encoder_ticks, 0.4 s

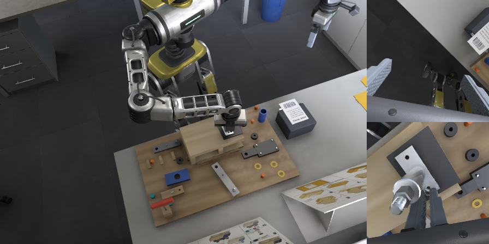R joints 88 34 -98 95 -86 80 -78, 443 -117 150, -8 7 -99, 66 75 0, 8. L joints 134 63 -127 97 108 -90 38, 431 364 310, 1 0 -100, 17 -99 0, 110. Torso joints 441. Base. Camera 833 -533 1109, -47 27 -84, 62 78 -10
3051,2435,929,3134,1064,2953,1159,8,3569,2767,598,3153,3279,1021,2475,110,441,0,0,2048

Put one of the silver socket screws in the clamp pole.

3047,2433,928,3129,1061,2948,1158,5,3569,2767,598,3153,3279,1022,2475,110,441,0,0,2048
